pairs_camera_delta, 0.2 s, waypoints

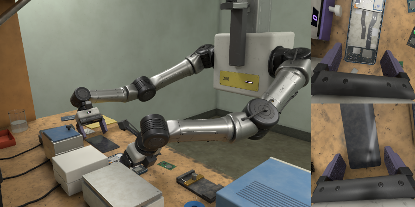R -259 125 1095, 41 88 -25, -78 20 -59, 86. L -64 191 821, -35 66 66, 76 -21 61, 86. Base. Camera 445, -4 -96 -28

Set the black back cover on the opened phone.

R: position x=+0 y=+4 z=+2 | L: position x=+1 y=+7 z=+1 rotation rx=-0.1 ry=+0.0 rz=+0.0 | base forward=+0 left=+0 turn_left=+0.0
